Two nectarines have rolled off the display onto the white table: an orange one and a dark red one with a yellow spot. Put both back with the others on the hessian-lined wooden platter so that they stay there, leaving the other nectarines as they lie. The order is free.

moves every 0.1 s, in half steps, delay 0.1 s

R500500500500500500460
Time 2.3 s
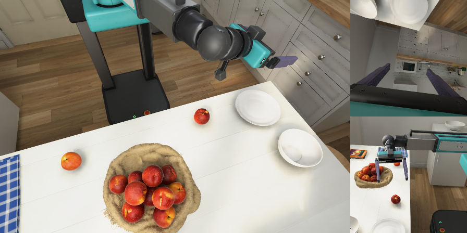C557 R576590376580537548450498586128e507567363

R489504497
R472510491
R448518480496500501500
R424526472491500503500
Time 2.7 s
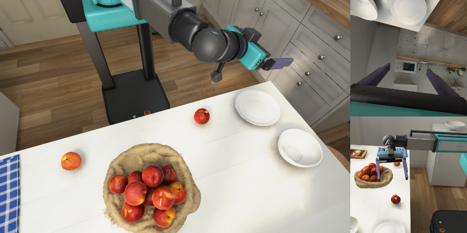C557 R571592374580537547450499586106e502568362

R408534466487500507500
R399538463480500511500
R398538462471500513500
R398538462467498515500
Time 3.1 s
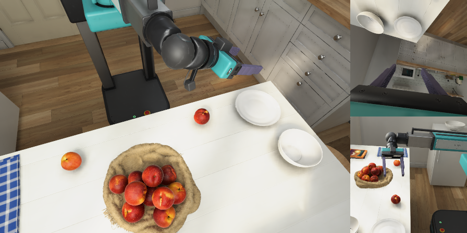C557 R550600367578548541450508586088e485568361

R398540462465498519500
R401538462465498519500
R401536462465496519500
R399536460465494522500
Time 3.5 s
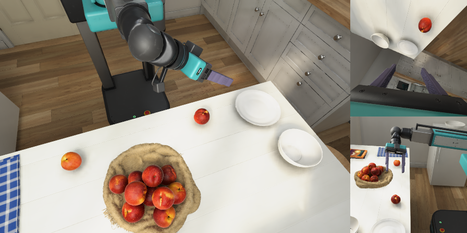C557 R529608359570566528446522581088e471564362

R399536460467494523500
R401536462467494523500
R399536460468494522500
R396534460470492523500
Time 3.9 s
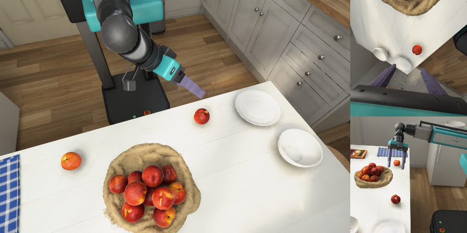C557 R508615351557581513439532572088e461562365

R396534460470492526500
R398534462470492526500
R398534462471490525500
R396534460472490526500
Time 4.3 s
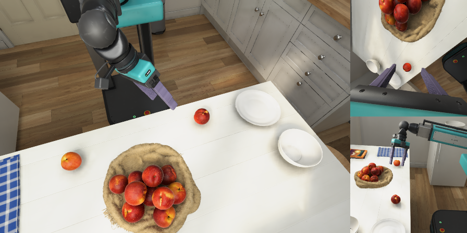C557 R486622343542591498428535561088e451562368

R398532459472490529500
R396532460472490529500
R396532460475490529500
R396530460476492530500
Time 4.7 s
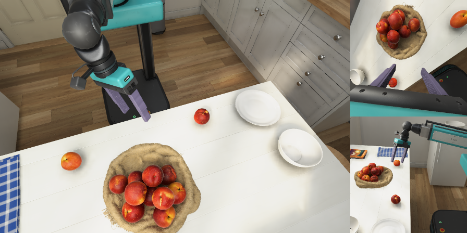C557 R464629334524595483418530549088e443565371

R396530460475490532500
R396530460476490530500
R396532460478490532500
R395532459479492533500
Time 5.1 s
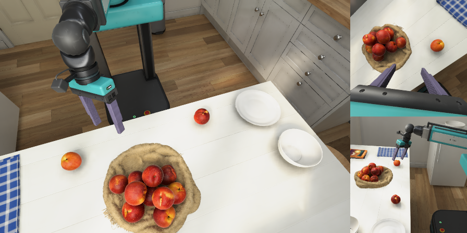C557 R442635326505595468409518538088e436571373

R395534462482492531500
R394534460485492528500
R399538463488494522500
R409542465492498515500
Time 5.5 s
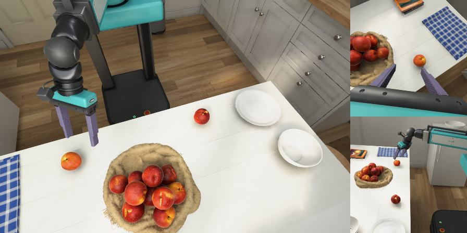C557 R420643318489590458405503531088e427579372

R432540471494500508500
R457534480
R479520489
R493508496
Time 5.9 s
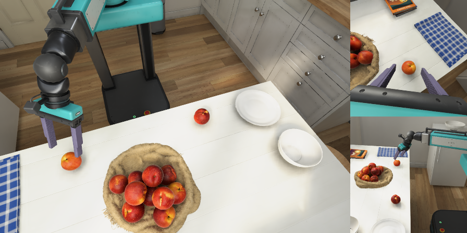C557 R409650314486588456405501531088e420586369

R500502500501500501500
hold
hold
R499514496500500500497
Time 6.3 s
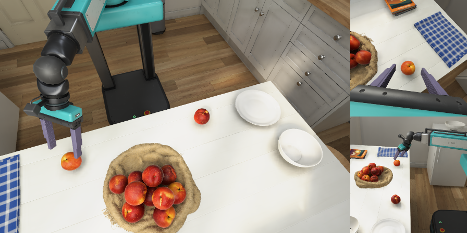C557 R409650314486589456405500531088e421586369

R497530491
R496550487
R495562486
R495562486
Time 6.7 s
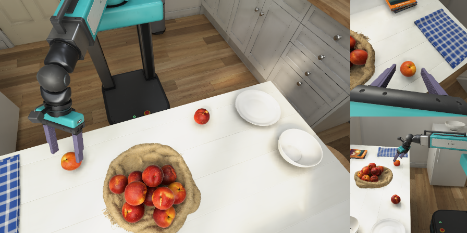C557 R409659311486589456405500531085e420594367

R496552487499500499497
R497540491
R499528493500500500497
R500516497
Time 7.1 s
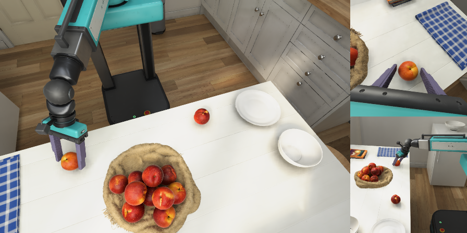C557 R408668309486589456405500531079e419602364

R501504499500500500497
hold
R500498500500500500497
hold
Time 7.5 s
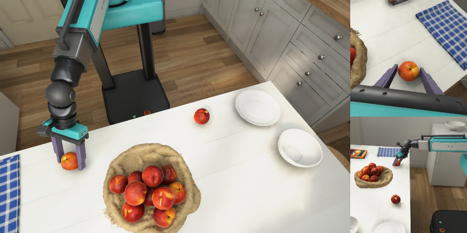C557 R408669309486588456405500531073e419602364

R500500500500500500497
hold
R500500500500500500497
hold
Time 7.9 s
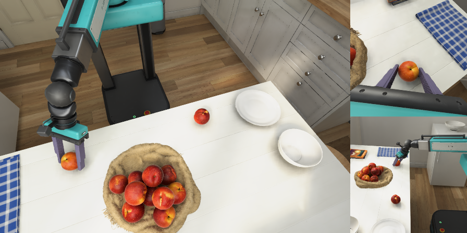C557 R408669309486588456405500531067e419602364

R500500500500500500497
hold
hold
R500500500500500500497
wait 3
R500482500
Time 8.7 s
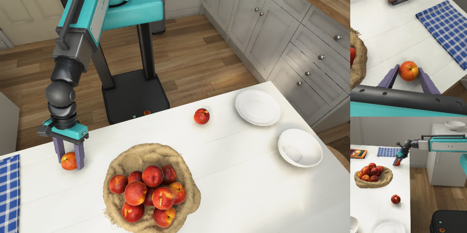C557 R408669309486588455405500531065e419602364

R506462500500500500497
R523440501500498500500
R541428503501492499500
R566428503503484497500
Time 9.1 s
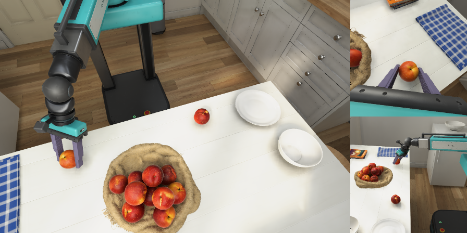C557 R411660309487589456404500530064e422593365

R586438504502478496500
R602452506502474496500
R607462509502474496500
R609472507500472494500
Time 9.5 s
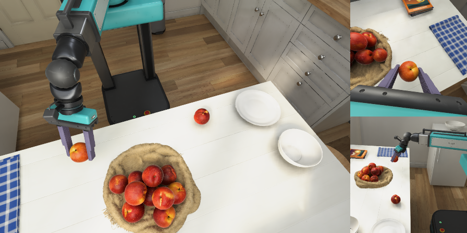C557 R429648310496590456401502514064e433583366

R612482507500472494500
R613490506499472493500
R614496505499472493500
R613504506497472494500
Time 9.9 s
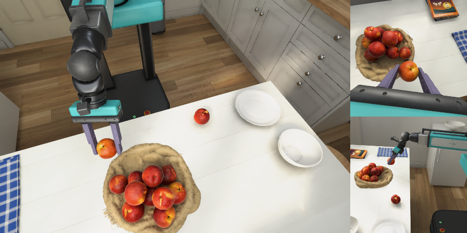C557 R453645312508589456400506494064e445582367

R610512506497474494500
R600522504497478494500
R586530501499484496500
R558532497
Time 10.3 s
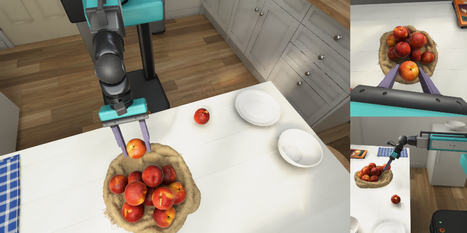C557 R475648312519588457403509477064e457586366

R531528495499496499500
R510516496
hold
hold
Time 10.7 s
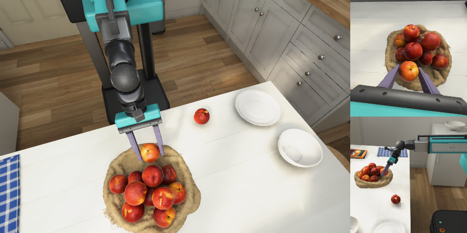C557 R481653312520588457404509474064e460590366

hold
R499510499
R499524496501500499500
R500536492
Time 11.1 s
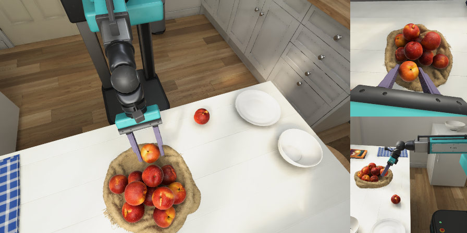C557 R481656311521588457404510474064e460592365

R499540490
R499536493
R500526494
R500520494
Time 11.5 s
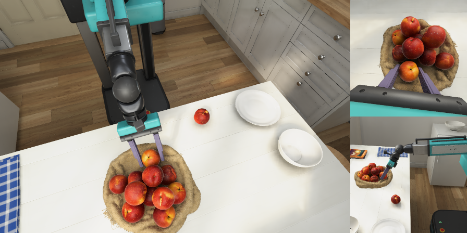C557 R481663310521588457404510474064e460598363

R499518496500500500510
R500510497
hold
hold
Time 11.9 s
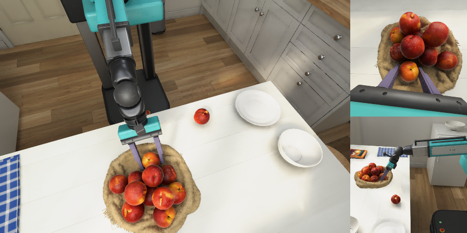C557 R481666309521588457404510474064e460600362

hold
hold
hold
hold
hold
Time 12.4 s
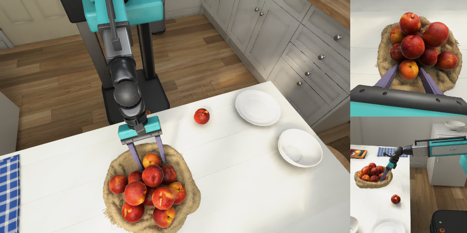C557 R481666309521588457404510474074e460600362

hold
hold
R496486507
R492470515
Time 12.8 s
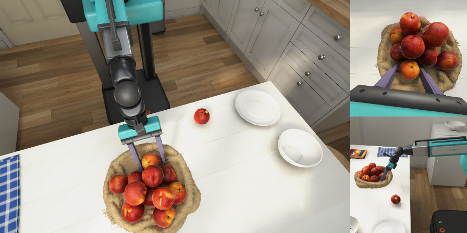C557 R481666309521588457404510474074e460599363

R494456525
R502450534
R523450550501498501500
R545454565501496504514
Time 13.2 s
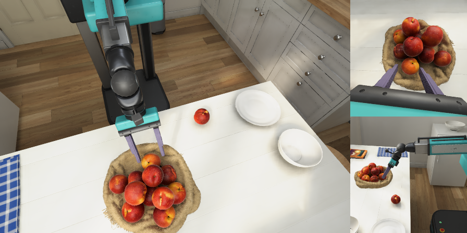C557 R481656315521588457404510474074e460591370

R563462575501492504500
R571472578503490506500
R576480577504488507500
R578484577504488507500
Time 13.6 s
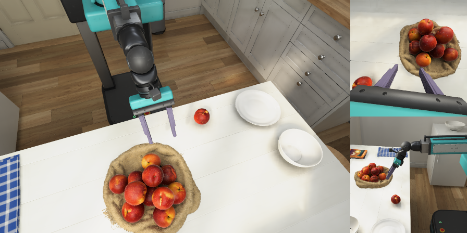C557 R494649331520589460405507469084e472584383

R580488576503488506500
R580492576503486506500
R580494576504486507500
R580498576504488507500
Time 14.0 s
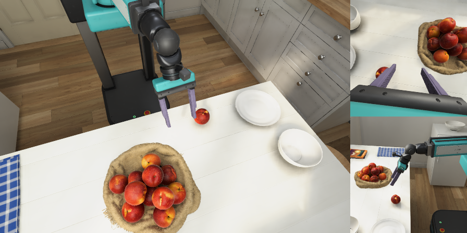C557 R511647347518591463408502460088e486582395

R576506569504490504500
R568514560503492503500
R547522538
R528524521
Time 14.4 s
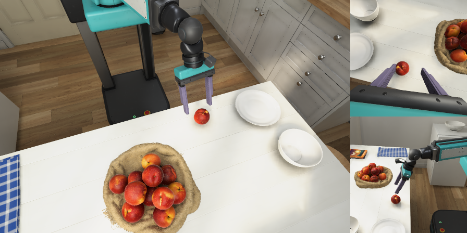C557 R526648360517592466411499455088e498583403

R511516506501498499500
R503506500
hold
R500500500
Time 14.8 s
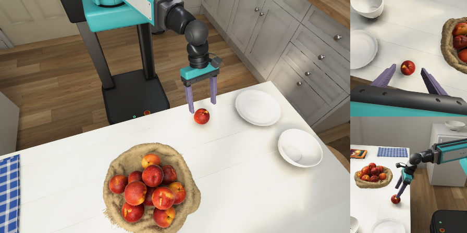C557 R528651362518592466411500454088e499585404

hold
R501508499500500500497
R503520497
R503538494
R503556492
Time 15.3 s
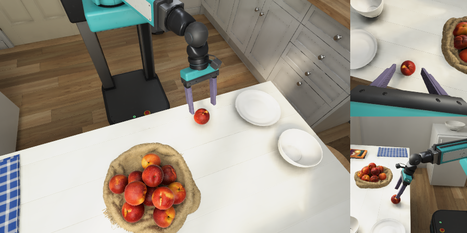C557 R529654361518592466411500454088e500588403

R505562490
R506556492500500500497
R504544493
R503532494500500500497
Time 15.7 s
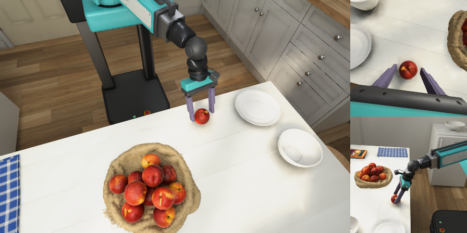C557 R530666360518593466411500454082e501598401

R502520496
R501510499500500500497
R500502500
R500498500500500500497
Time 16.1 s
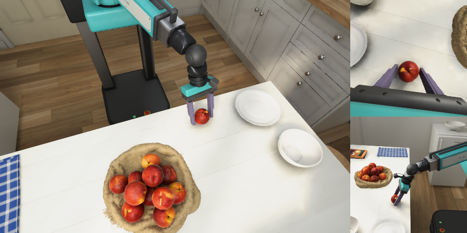C557 R530670359518592466411500454076e501600401

hold
R500500500500500500497
hold
R500500500500500500497
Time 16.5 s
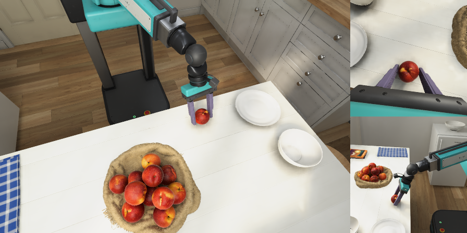C557 R530670359518592466411500454070e501600401

hold
R500500500500500500497
hold
R500496500
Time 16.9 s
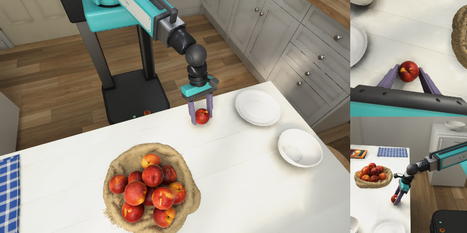C557 R530670359518592466411500454066e501600401

R497480497
R490460493500500500497
R468444481
R446436466499498501500
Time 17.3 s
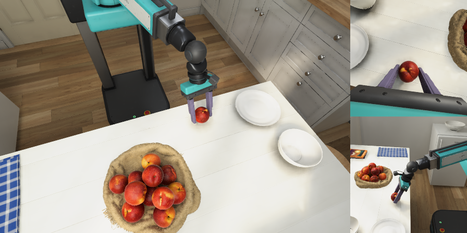C557 R527663357518592466411500454065e499594399

R426438454497494503500
R415446445494492503500
R408456441493492504500
R406466438493494504500
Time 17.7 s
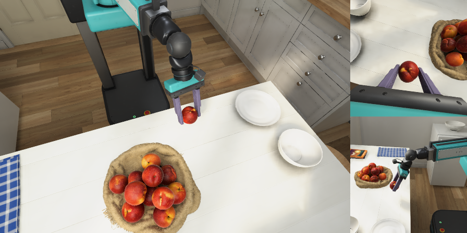C557 R510651346518592464414497449065e484585392

R406474438493494504500
R403480438493492504500
R401486436491492505500
R403490435491492505500
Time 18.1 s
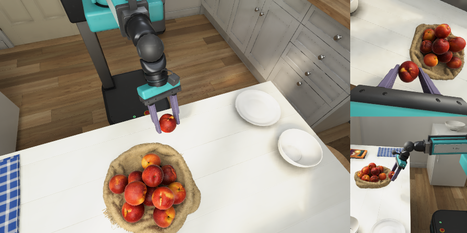C557 R490647333517590461417492445065e468583384

R403498435491494505500
R404506436493494504500
R410516439493494504500
R422522444
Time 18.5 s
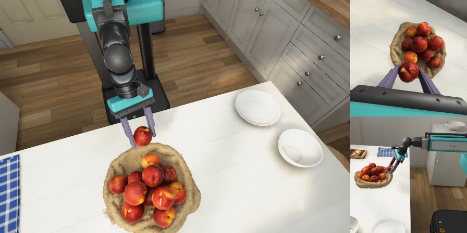C557 R470648320517589458420487441065e452585374

R447528459497498503500
R471526475
R489516491
hold
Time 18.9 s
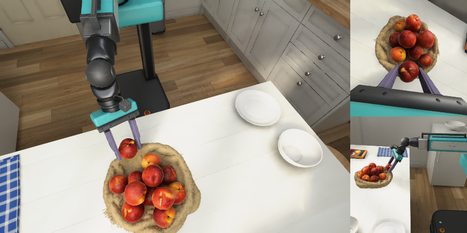C557 R462653314517589457421486440065e446589369

R500500500
hold
hold
R501512499
R503526494
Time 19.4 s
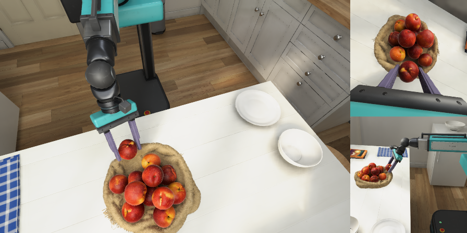C557 R462654314516589457421485440065e446590369

R505538490
R503540489499502499500
R503536492
R503526494
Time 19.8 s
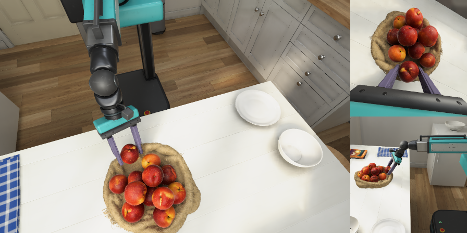C557 R463662312517588456421485441065e447597367

R502522496
R502518496500500500509
R500510497
hold
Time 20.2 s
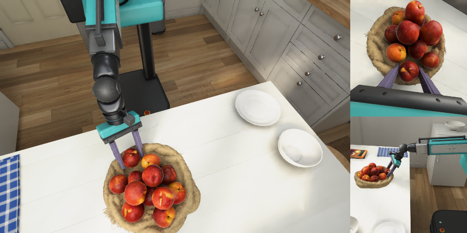C557 R463666311517588456421485441065e447600366

hold
hold
hold
hold
